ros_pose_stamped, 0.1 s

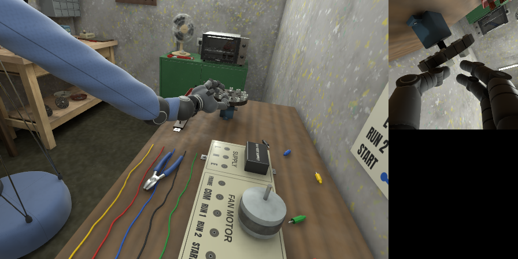R 1027 -450 128, 84 54 -5, -43 72 55, 13, tips 0 -16 174, 15 22 178, -15 17 177. Base. Camera 597 -1157 407, 36 79 -49, 93 -37 8
pose: {position: {x: 1.0267, y: -0.4498, z: 0.1277}, orientation: {x: 0.002, y: 0.723, z: 0.377, w: 0.578}}
gripper: {position: 0.0135}
thumb: {thumb_x: 0.0000, thumb_y: -0.0163, thumb_z: 0.1743}
index: {index_x: 0.0152, index_y: 0.0221, index_z: 0.1780}
middle: {middle_x: -0.0152, middle_y: 0.0173, middle_z: 0.1775}
base: {forward: 0.0000, left: 0.0000, turn_left: 0.000}

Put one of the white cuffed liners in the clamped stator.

pose: {position: {x: 1.0277, y: -0.4508, z: 0.1276}, orientation: {x: 0.002, y: 0.724, z: 0.376, w: 0.578}}
gripper: {position: 0.0232}
thumb: {thumb_x: 0.0000, thumb_y: -0.0267, thumb_z: 0.1778}
index: {index_x: 0.0152, index_y: 0.0196, index_z: 0.1781}
middle: {middle_x: -0.0152, middle_y: 0.0184, middle_z: 0.1778}
base: {forward: 0.0000, left: -0.0001, turn_left: 0.000}
